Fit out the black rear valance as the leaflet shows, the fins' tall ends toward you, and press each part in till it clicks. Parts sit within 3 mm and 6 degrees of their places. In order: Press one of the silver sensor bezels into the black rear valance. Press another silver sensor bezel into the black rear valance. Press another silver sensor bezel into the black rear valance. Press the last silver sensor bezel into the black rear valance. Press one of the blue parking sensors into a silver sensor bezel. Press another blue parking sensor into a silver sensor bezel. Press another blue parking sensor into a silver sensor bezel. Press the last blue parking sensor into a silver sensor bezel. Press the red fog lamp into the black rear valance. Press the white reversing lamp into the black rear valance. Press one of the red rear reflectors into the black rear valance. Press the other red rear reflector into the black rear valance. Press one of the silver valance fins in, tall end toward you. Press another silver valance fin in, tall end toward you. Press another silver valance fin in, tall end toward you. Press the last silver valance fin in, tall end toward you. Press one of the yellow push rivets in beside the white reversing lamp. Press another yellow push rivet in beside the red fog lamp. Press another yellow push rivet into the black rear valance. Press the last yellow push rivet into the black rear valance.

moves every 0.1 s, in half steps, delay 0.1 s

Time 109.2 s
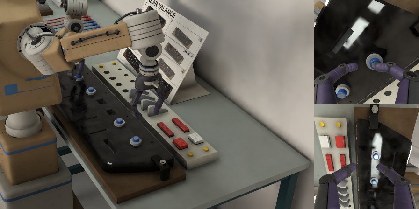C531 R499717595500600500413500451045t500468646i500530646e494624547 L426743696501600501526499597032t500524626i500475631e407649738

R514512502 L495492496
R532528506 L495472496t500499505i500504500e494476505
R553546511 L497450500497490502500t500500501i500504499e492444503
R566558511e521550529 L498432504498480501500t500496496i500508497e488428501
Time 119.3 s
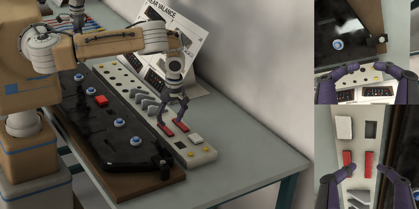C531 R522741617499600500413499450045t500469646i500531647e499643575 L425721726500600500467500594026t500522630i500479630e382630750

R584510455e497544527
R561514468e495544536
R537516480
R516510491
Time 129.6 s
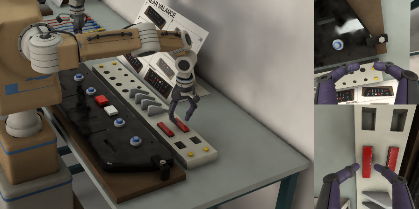C531 R530746630499600500413500450031t500476646i500524647e493652594 L425721726500600500467500594026t500522630i500479630e381630750

hold
hold
hold
R495498496
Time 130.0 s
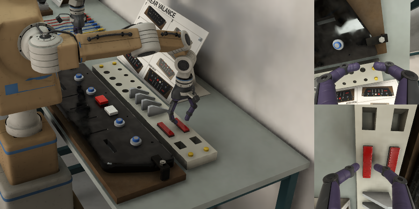C531 R530746630500600500413500450031t500476646i500524647e493652594 L425721726500600500467500594026t500522630i500479630e381630750

R494498495
hold
hold
hold
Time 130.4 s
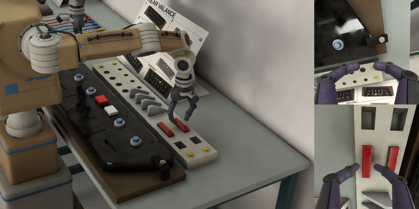C531 R529746630500600500413500450031t500476646i500524647e493652593 L425721726500600500467500594026t500522630i500479630e381630750

R496512495
R496524495t500504500i500495500
R496522495
R498512497t500504500i500495500
Rt500504500i500495500
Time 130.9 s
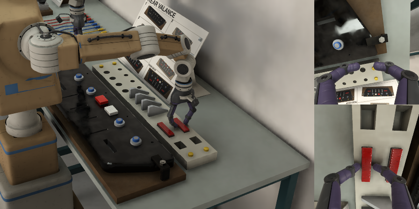C531 R529750629500600500413500450025t500479646i500521647e492655594 L425721726500600500467500594026t500522630i500479630e382630750

Rt500504500
Rt500504500i500495500
Rt500501500i500499500
Rt500505498i500491497
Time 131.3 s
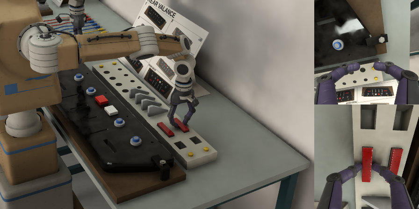C531 R529750630500600500413500450020t500482646i500519647e492655595 L425721726500600500467500594026t500522630i500479630e382630750

R496502495t500509496i500484494
R496486495t500512495i500480492
R494466495i500482493
R490438490t500512495
R480422480
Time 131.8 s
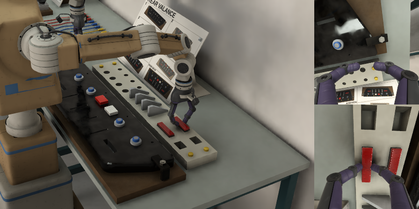C531 R529747630500600500413500450017t500483645i500516646e493653593 L425721727500600500467500594026t500522630i500479630e382630750

R459422461
R439438441
R424460427
R417482422
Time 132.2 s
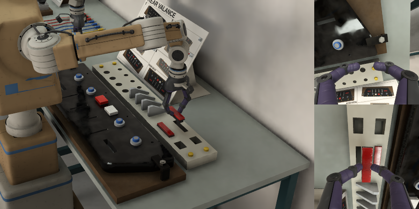C531 R520732621501600501413501450017t500483645i500516646e499639573 L425721726500600500467501594026t500522630i500479630e381630750

R415494419
R415498419
R414498417500502503500e494492425
R413498420e490488436
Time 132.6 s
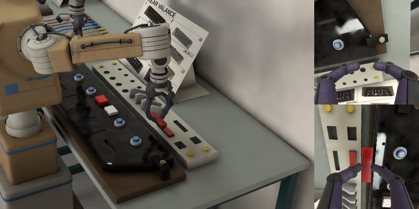C531 R506731607501600501413502450017t500483645i500516646e499639558 L425721726500600500467500594026t500522630i500479630e381630750

R417500425
R422502428
R441506444
R459508461
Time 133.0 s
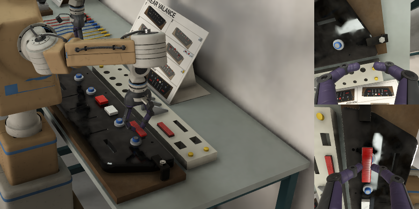C531 R489731592501600501413502451017t500483645i500516646e497638544 L425721726500600500467500594026t500522630i500479630e381630750

R477504479
hold
R496498498498500501500
hold
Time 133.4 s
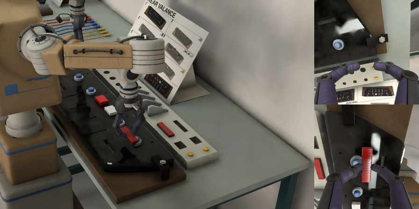C531 R484732586500600501413501451017t500483645i500516646e496639540 L425721726500600500467500594026t500522630i500479630e382630750

B499501500
B491504501
B478510503
B468515504
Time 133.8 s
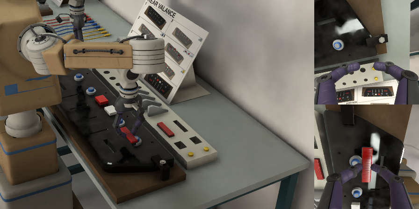C531 R483733587500600500413500451017t500483645i500516646e495639541 L424721726500600500467500594026t500522630i500479630e380630750

B466517504
B474512502
R507500502
L512500499501500502500
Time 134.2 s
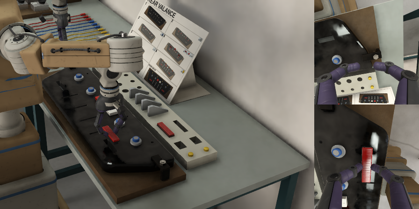C531 R467732586501600500413500450017t500483645i500516646e481639541 L407721726501600500466501594026t500522630i500479630e365630749

hold
hold
hold
hold
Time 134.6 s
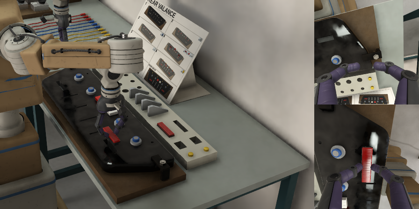C531 R469732586500600500413500450017t500483645i500516646e481639541 L409721725500600500466500594026t500522630i500479630e365630749

hold
hold
R500512500
R498524501
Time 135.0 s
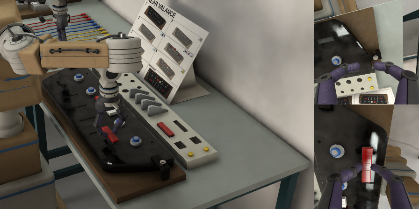C531 R468732586500600500413500450017t500483645i500516646e481639541 L408721725500600500466500594026t500522630i500479630e365630749

R498528501
R498522501
R500514500
hold
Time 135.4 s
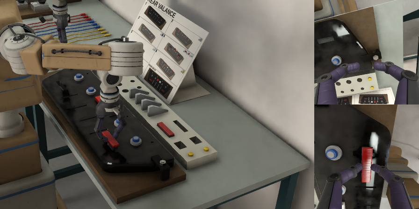C531 R469738587500600500413500450017t500483645i500516646e482643542 L408721725500600500466500594026t500522630i500479630e365630749

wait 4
R498496501
hold
hold
hold
R498500497
R496504495
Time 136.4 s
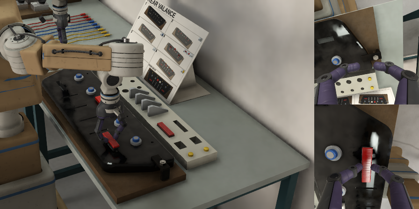C531 R469738587500600500413500450017t500483645i500516646e483643542 L408721725500600500466500594026t500522630i500479630e365630749

R495506496
R496506498
R497504500
hold
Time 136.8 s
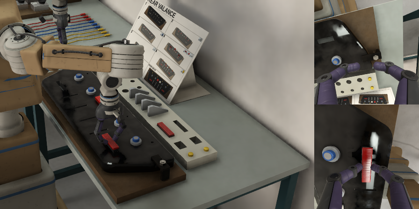C531 R468740586500600500413500450017t500483645i500516646e483644542 L408721725500600500466500594026t500522630i500479630e365630749

hold
hold
R499502498
R499508498t500509497i500486495
R499508498t500503499i500495499
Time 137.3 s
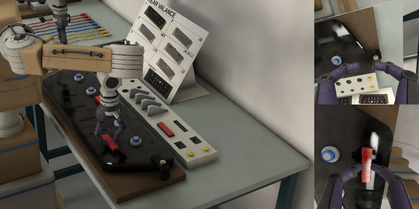C531 R469741586500600500413500450017t500483645i500516646e483645542 L408721725500600500466500594026t500522630i500479630e365630749

Rt500499500i500501500
R497486500t500497500i500503500
R495474496t500495500i500505500
R479478488t500494500i500506500
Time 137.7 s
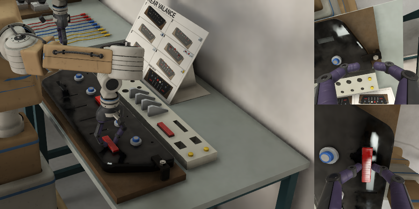C531 R469741586500600500413500450021t500481646i500518646e483645542 L408721725500600500466500594026t500522630i500479630e365630749

R463492480
R471506484
R487514492
R496520498
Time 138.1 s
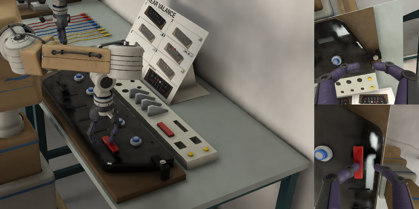C531 R464739584500600500413500450032t500475646i500524646e482645541 L408721725500600500466500594026t500522630i500479630e365630749

R496524498t500499501
Rt500498502
Rt500496503
Rt500495504
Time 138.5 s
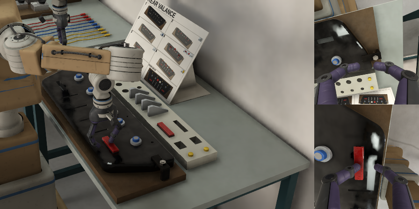C531 R464741584502600501413503450030t500478643i500524646e482646541 L408721726500600500466500594026t500522630i500479630e365630749

hold
R492516496t500494505
R492498496t500493505
R494480495t500492505
R496468498e497472500
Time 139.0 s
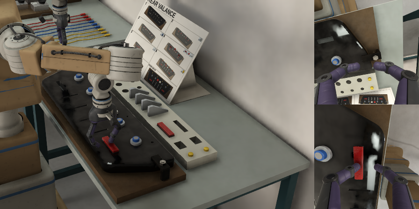C531 R464740584502600501413502450033t500475647i500524646e482645540 L408721726500600500466500594026t500522630i500479630e365630748

R497462500t500500499e496468501
R497474500t500503498
R497488500t500504498
hold
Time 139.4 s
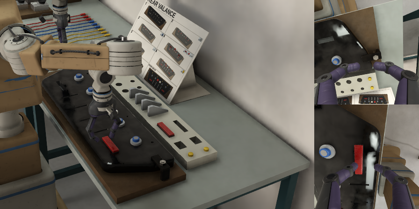C531 R463734584500600500413500450035t500473647i500524646e482641540 L408721725500600500466500594026t500522630i500479630e365630748

Rt500501499
B500501500
B501508500
B502521500
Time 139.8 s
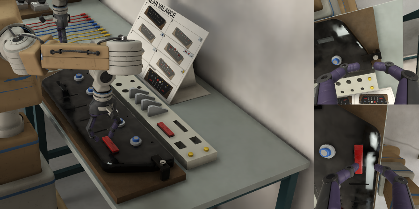C531 R463734584500600500413500450033t500475646i500524646e481641540 L408721726500600500466500594026t500522630i500479630e365630749

B503536500
B504549500
R495494506 B506556499
B507560499
